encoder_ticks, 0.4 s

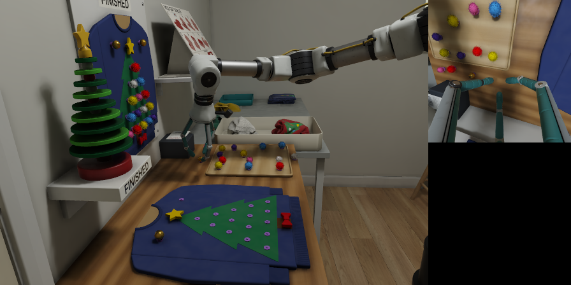R joints 71 33 -63 67 -129 94 141, 697 -254 898, 17 -23 -96, 41 90 -14, 34, tips 0 -23 199, 20 12 199, -21 11 199. Torso joints 386. Base. Camera 466 717 1281, 17 -93 -32, -98 -16 -6
2853,2421,1326,2813,585,3120,3652,34,0,-23,199,20,12,199,-21,11,199,386,0,0,2048

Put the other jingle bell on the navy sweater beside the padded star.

2863,2428,1348,2629,560,3070,3649,34,0,-23,199,21,12,199,-21,11,199,386,0,0,2048
